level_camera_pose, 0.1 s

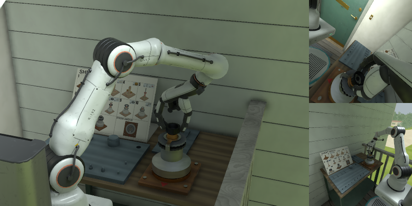R 76 729 1381, -1 100 1, -93 -2 37, 50, tips 21 30 176, 33 102 178, 9 101 178, -14 60 80, -31 59 73. Base. Camera 952, 0 42 91, 100 -1 0
R519682595499600501407498537050t500500500i500500500m500500500r500500500l500500500 B500500500

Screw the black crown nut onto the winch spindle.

R519683595499600500407499537036t501511498i499494499m500494499l501500500
